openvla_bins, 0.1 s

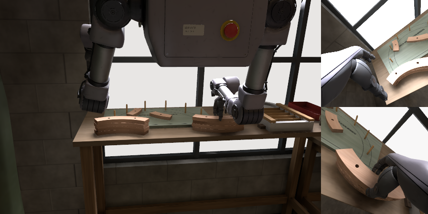R 313 50 1334, -1 96 28, -6 -28 96, 53, tips 15 13 124, 24 81 126, 5 81 125, -14 81 122, -35 81 109. L -294 -146 1182, -1 96 29, 13 29 -95, 96, tips 15 12 123, 26 -105 124, 5 -106 125, -16 -106 122, -40 -102 103. Base. Camera 493, 1 -96 -29

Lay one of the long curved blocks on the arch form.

128 129 128 128 128 128 122 128 132 127 128 127 128 128 128 128 128 127 128 128 128 128 128 128 128 128 128 128 255 128 128 128 128 128 128 128 128 128 128 128 128 128 128 128 128 128 128
